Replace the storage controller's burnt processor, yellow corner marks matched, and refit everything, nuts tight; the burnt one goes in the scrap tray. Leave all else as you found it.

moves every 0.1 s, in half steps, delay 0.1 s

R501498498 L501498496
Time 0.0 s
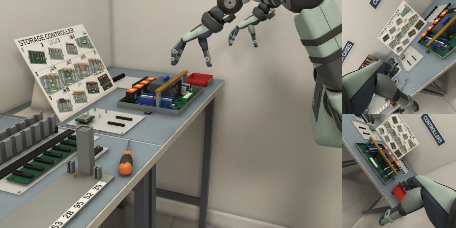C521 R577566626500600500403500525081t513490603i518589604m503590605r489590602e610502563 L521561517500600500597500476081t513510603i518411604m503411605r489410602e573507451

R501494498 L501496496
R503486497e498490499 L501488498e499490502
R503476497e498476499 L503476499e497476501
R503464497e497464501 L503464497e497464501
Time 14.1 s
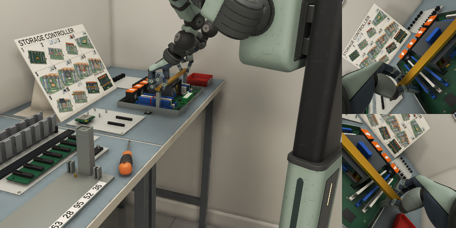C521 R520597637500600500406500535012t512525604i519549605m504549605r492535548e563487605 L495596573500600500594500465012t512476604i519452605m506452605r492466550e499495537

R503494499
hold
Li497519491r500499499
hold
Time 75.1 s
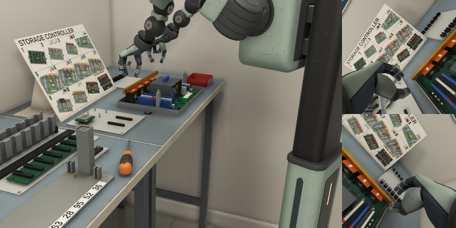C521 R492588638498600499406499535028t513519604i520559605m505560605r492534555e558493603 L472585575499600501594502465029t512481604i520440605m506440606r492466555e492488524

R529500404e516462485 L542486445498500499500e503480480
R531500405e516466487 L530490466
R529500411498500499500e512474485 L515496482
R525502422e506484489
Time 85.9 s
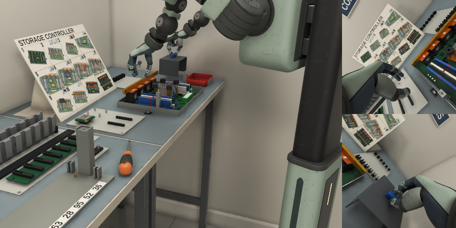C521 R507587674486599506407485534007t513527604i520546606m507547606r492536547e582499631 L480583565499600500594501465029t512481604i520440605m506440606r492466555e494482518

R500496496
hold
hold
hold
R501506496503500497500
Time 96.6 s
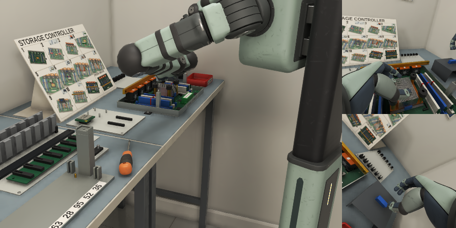C521 R507584674500600501406499535028t513519604i520560606m505559605r492534555e578498628 L503596604519565574597501474022t513484605i513437605m505463562r492466555e482557501

L481500551501560498500
L480500552500562500500
L484508548500556500500
L489524536500544500500
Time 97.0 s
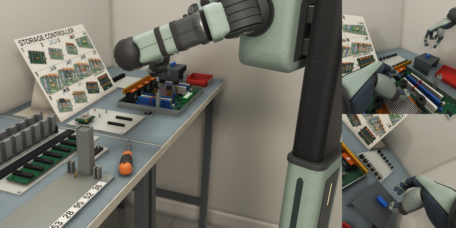C521 R507584674500600501406499535028t513519604i520560606m505559605r492534555e578498628 L499596615550565558576501435022t513484605i513437605m505463562r492466555e480552501

L493534523500530500500
L499530508500514500500
L503522499
hold
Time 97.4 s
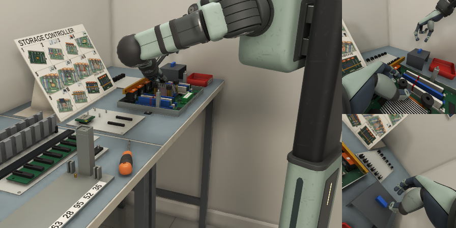C521 R507584674500600501406499535028t513519604i520560606m505559605r492534555e578498628 L498603619560565547562500422022t513484605i513437605m505463562r492466555e481552508

hold
hold
L501500498502498501500t500498500
L501500498502496501500t500495500i500504501
hold
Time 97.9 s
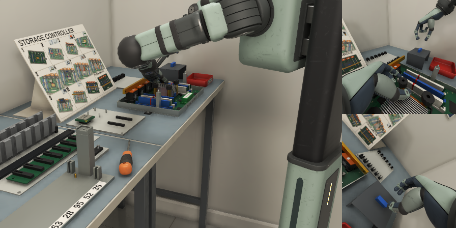C521 R507584674500600501406499535028t513519604i520560606m505559605r492534555e578498628 L498604619559564548563500422021t513484605i513437605m505463562r492466555e482552508

Lt500495500i500504500
Lt500496500i500506500
Lt500496500i500506500
Lt500496500
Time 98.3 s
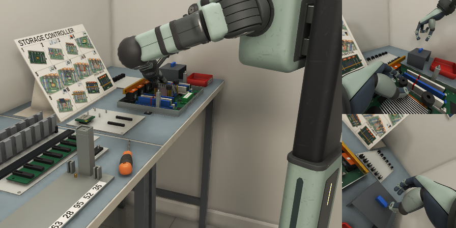C521 R507584674500600501406499535028t513519604i520560606m505559605r492534555e578498628 L498604619559564549564501423014t513479605i513441605m505463562r492466555e482553508

Lt499496500i500506500
Lt500496500i500502500
Lt500491497i501511496
Lt503473488i505528486m500500498r500500498
Lt505459475i509541472m500500497
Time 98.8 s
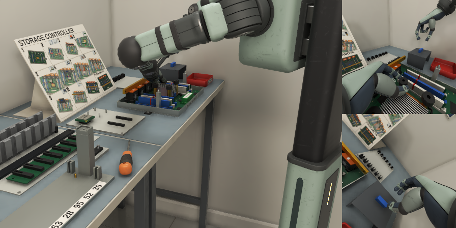C521 R507584674500600501406499535028t513519604i520560606m505559605r492534555e578498628 L498604619559564549564501423007t513475605i513446606m505463562r492466555e482553508

Lt507457471i511542469r500500497
L503498497500498500500i510542469m500500497
L503498497500484500500m500500497r500500498e507516494
L503498497500470500500t506459472i511543468r500500498
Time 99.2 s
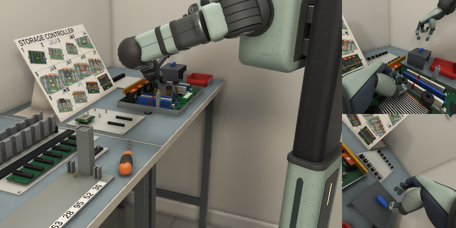C521 R507584674500600501406499535028t513519604i520560606m505559605r492534555e578498628 L498604619557565550565501424005t514472604i513446605m505463559r492466552e482553508

L503498497500464500500t506460473i511544468m500500497r500500498
L503498499500464500500
L501498498501462498500i511545467m500500498r500500498
L501500498502462501500t509462475m500500498r500500498
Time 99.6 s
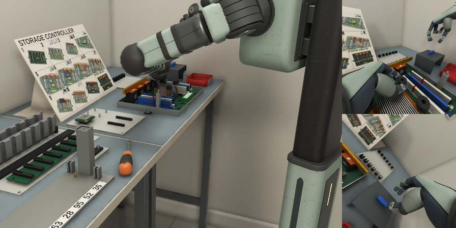C521 R507584674500600501406499535028t513519604i520560606m505559605r492534555e578498628 L499604618543565563583501444003t510470603i513445605m505463556r492466550e483557506

L499500497502462501500
L499500497500460500500
L499500497500460500500t512464476i511547465m500499498r500499499e523524524
L499502497500460500500
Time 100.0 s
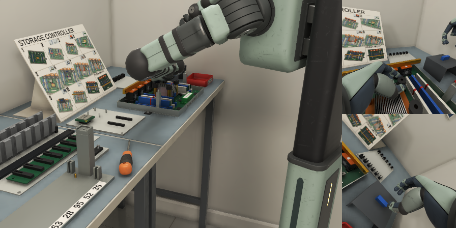C521 R507584674500600501406499535028t513519604i520560606m505559605r492534555e578498628 L499604619524564573595500468002t508468602i513444606m505463554r492466548e486561508

L499502497500460500500
L499502497499460502500
L499502497501460503500t512465477r499499499
L499500497501464503500
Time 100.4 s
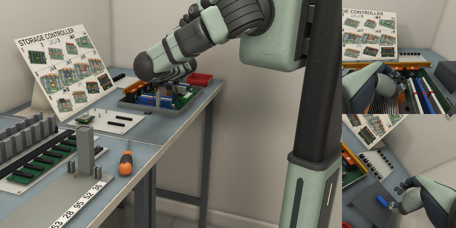C521 R507584674500600501406499535028t513519604i520560606m505559605r492534555e578498628 L500604619503564577600500496004t511469602i513444605m505462552r492465548e491564515

L499500497500478500500t509464476i511546466
L499500497500492500500
hold
hold
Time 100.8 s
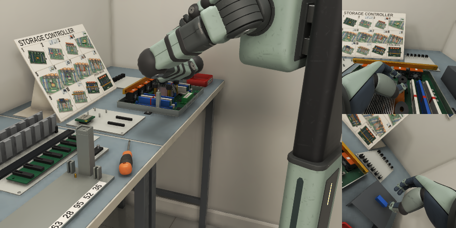C521 R507584674500600501406499535028t513519604i520560606m505559605r492534555e578498628 L499604619492564577600501509004t513470603i513444605m505462552r491464547e494563522

Lt506470484i508538479
Lt502489496i502515496
Lt500500499i500499500
Lt500499499
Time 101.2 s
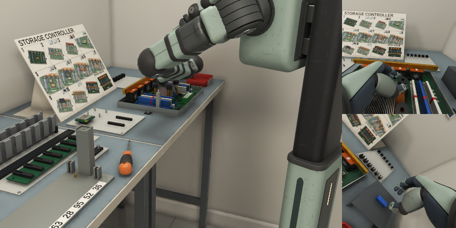C521 R507584674500600501406499535028t513519604i520560606m505559605r492534555e578498628 L499604619492564577600501510006t513472603i513445605m505462552r491464547e494563522

Lt500499500i500498500
Lt500499500i500499500
Lt500501500i500497500
Lt500507500i500492500m500501503r500501502
Lt500512500i500492500m500501506r501502505
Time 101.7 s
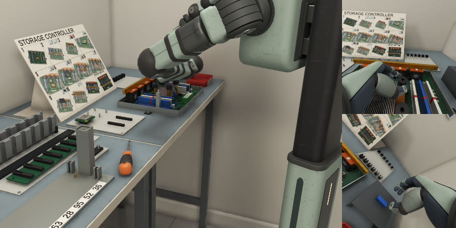C521 R507584674500600501406499535028t513519604i520560606m505559605r492534555e578498628 L499604619492564577600501509010t513474603i513441605m505462552r491464547e494563522

Lt500511501i500495500m500502506r501502506
L501496498t500506501i500499500m500501506r501501505
L501486496t500501501i500502500m500500504r500500504
L501474496500502500500i500503500m500499503r500500503
